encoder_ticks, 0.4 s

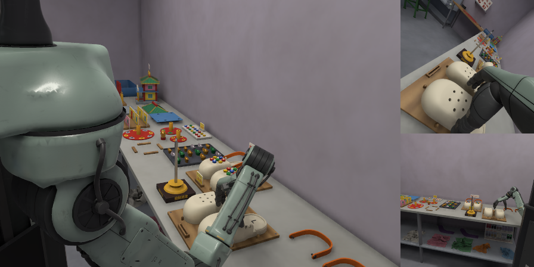R joints -71 31 103 33 -108 -50, 164 572 102, 7 7 -100, -72 70 0, 110, tips 19 -8 148, 27 121 150, 5 122 149, -17 121 146. Torso joints 542. Base. Camera 358 -283 667, -32 89 -33, 94 35 4
1244,2396,3216,2421,816,1484,110,19,-8,148,27,121,150,5,122,149,-17,121,146,542,0,0,2048

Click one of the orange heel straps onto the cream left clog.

1244,2403,3218,2423,807,1490,108,19,-9,148,26,122,150,5,113,149,-16,119,146,542,0,0,2048
